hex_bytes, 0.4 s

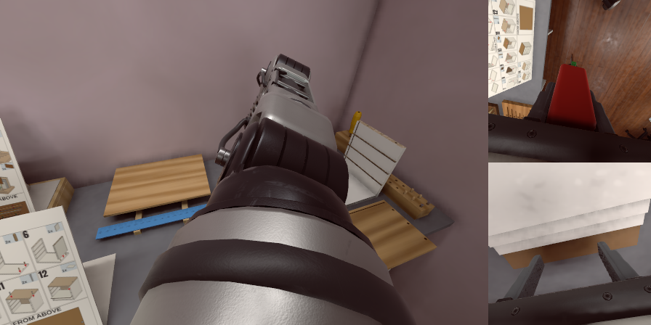R 21 548 666, -7 98 19, -94 0 -33, 80. L -336 119 -96, -16 99 -5, 34 0 -94, 42. Base. Head -80 39. Camera 1350, 0 63 78, 100 0 0

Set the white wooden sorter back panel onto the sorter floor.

7FD80089D80080080045C800800800800800800B63800800800800800
